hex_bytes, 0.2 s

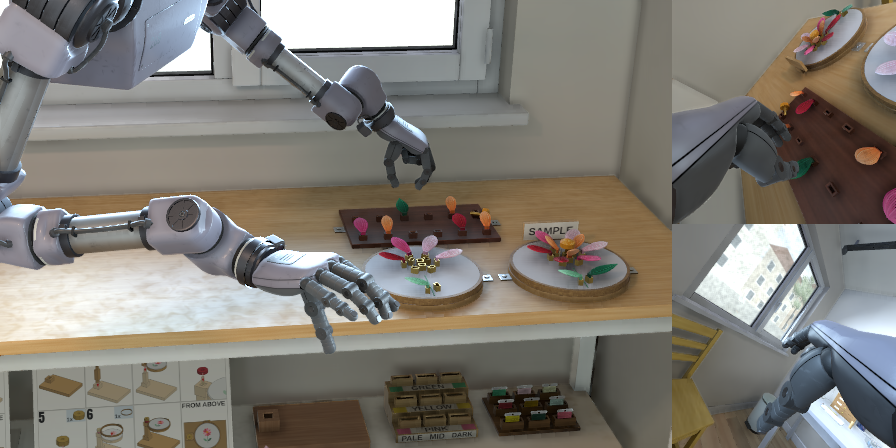R 37 678 1217, 60 71 -36, 59 -70 -40, 96, tips 15 -12 123, 26 105 124, 5 106 125, -16 106 122, -40 102 103. L 158 836 2099, 0 99 12, -100 0 -1, 31, tips 15 -24 124, 23 -70 125, 5 -70 126, -11 -40 66, -27 -38 59. Base. Camera 930, 1 41 91, 100 -2 0

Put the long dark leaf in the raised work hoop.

80080080080080080000080080080080080080080080080080080080080080080076F8248C57E584B6F7ACD800800800800800800800800800800800800800800800800800800
